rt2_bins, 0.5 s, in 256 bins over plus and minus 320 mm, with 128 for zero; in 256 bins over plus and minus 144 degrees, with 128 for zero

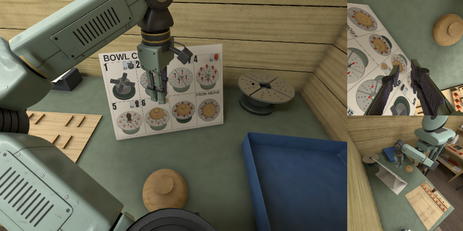R 611 22 1050, 1 -1 -100, -89 45 -1, 24. Base. Head -2 45. Camera 238 -3 1330, 71 -2 -71, -3 -100 0

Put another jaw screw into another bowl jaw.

0 111 184 123 128 128 148 204 128 128 128 128 128
